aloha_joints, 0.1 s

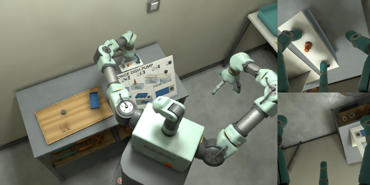R joints 136 23 -142 102 151 -71 -23, 481 -175 1140, 0 0 -100, 0 100 0, 142, tips 0 -82 147, 71 41 147, -71 41 147. L joints 85 50 -113 65 -102 77 40, 548 445 883, -1 -1 -100, 66 75 -1, 93, tips 0 55 147, 48 -27 147, -46 -27 147. Torso joints 441. Base. Camera -441 -21 2477, 44 17 -88, 43 -90 4
[1.491, 0.871, -1.973, 1.129, -1.774, 1.339, 0.700, 0.66, 0.000, 0.055, 0.147, 0.048, -0.027, 0.147, -0.046, -0.027, 0.147, 2.380, 0.409, -2.471, 1.788, 2.629, -1.237, -0.396, 1.00, 0.000, -0.082, 0.147, 0.071, 0.041, 0.147, -0.071, 0.041, 0.147, 0.441, 0.000, 0.000, 0.000]

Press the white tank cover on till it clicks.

[1.531, 0.901, -1.985, 1.200, -1.810, 1.350, 0.744, 0.67, 0.000, 0.055, 0.147, 0.045, -0.027, 0.149, -0.052, -0.027, 0.148, 2.385, 0.411, -2.471, 1.793, 2.628, -1.236, -0.394, 1.00, 0.000, -0.082, 0.147, 0.071, 0.041, 0.147, -0.071, 0.041, 0.147, 0.441, 0.000, 0.000, 0.000]
